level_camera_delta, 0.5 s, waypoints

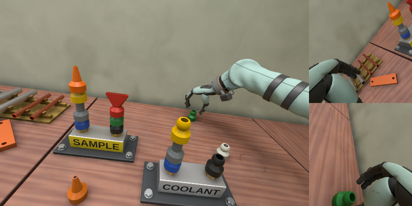R 191 248 481, 1 99 12, -74 -7 67, 45, tips 13 10 105, 18 68 105, 3 69 106. L -379 99 178, 0 100 0, -14 0 -99, 81, tips 13 10 103, 18 -89 104, 3 -90 105. Base. Camera 302, 6 46 89, 99 -14 0

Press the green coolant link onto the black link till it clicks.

R499521500500500500484t500508500i500491501m500491500 L500500500500500500500 B500500500
